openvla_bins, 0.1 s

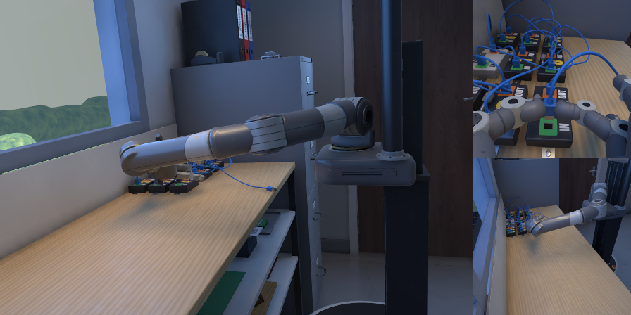R -210 45 1414, 31 15 94, 95 -5 -31, 9, tips 0 -20 157, 30 88 179, 0 13 160, -30 89 178. Base. Camera 378, -9 -98 -19

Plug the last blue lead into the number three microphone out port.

128 128 128 128 128 128 0 128 128 128 128 129 128 128 128 128 128 129 128 128 128 128
